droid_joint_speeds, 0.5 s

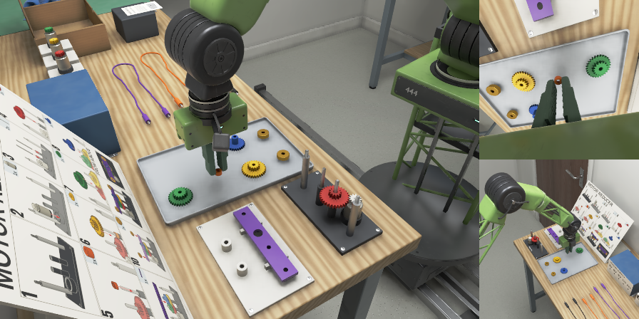R joints 4 37 104 0 38 -85, 834 -51 33, 0 0 -100, 99 -15 0, 12. Torso joints 552. Camera 1102 401 514, -44 -62 -66, -80 60 -4

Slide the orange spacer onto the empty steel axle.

[-0.19, -0.22, 0.15, 0.00, 0.07, 0.19, 1.00, 0.000]
